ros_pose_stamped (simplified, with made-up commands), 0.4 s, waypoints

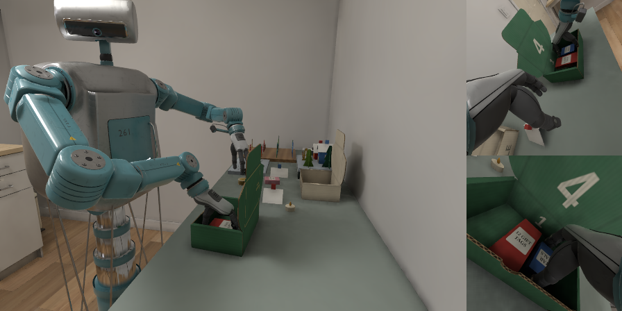R 454 -61 22, 0 0 -100, 100 2 0, 84, tips 15 -3 124, 21 97 127, 4 97 126. L 422 226 138, 0 0 -100, -66 75 0, 65, tips 16 -7 124, 21 -87 126, 4 -87 126. Base. Camera 694 -694 412, -30 93 -23, 95 31 1
right_pose: {position: {x: 0.4539, y: -0.0614, z: 0.0222}, orientation: {x: -0.701, y: -0.713, z: 0.000, w: 0.001}}
right_gripper: {position: 0.0843}
right_thumb: {thumb_x: 0.0154, thumb_y: -0.0026, thumb_z: 0.1243}
right_index: {index_x: 0.0206, index_y: 0.0970, index_z: 0.1268}
right_middle: {middle_x: 0.0038, middle_y: 0.0965, middle_z: 0.1259}
left_pose: {position: {x: 0.4217, y: 0.2260, z: 0.1379}, orientation: {x: -0.352, y: 0.936, z: -0.002, w: 0.001}}
left_gripper: {position: 0.0654}
left_thumb: {thumb_x: 0.0155, thumb_y: -0.0066, thumb_z: 0.1245}
left_index: {index_x: 0.0208, index_y: -0.0872, index_z: 0.1257}
left_middle: {middle_x: 0.0044, middle_y: -0.0868, middle_z: 0.1256}
base: {forward: 0.0000, left: 0.0000, turn_left: 0.000}

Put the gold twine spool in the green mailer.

right_pose: {position: {x: 0.4434, y: -0.0683, z: 0.0963}, orientation: {x: -0.687, y: -0.727, z: -0.001, w: 0.001}}
right_gripper: {position: 0.0854}
right_thumb: {thumb_x: 0.0155, thumb_y: -0.0027, thumb_z: 0.1243}
right_index: {index_x: 0.0212, index_y: 0.0969, index_z: 0.1249}
right_middle: {middle_x: 0.0038, middle_y: 0.0963, middle_z: 0.1259}
left_pose: {position: {x: 0.4072, y: 0.3099, z: 0.1241}, orientation: {x: -0.497, y: 0.868, z: -0.002, w: 0.000}}
left_gripper: {position: 0.0713}
left_thumb: {thumb_x: 0.0155, thumb_y: -0.0037, thumb_z: 0.1245}
left_index: {index_x: 0.0208, index_y: -0.0901, index_z: 0.1257}
left_middle: {middle_x: 0.0044, middle_y: -0.0898, middle_z: 0.1256}
base: {forward: 0.0001, left: 0.0001, turn_left: 0.000}
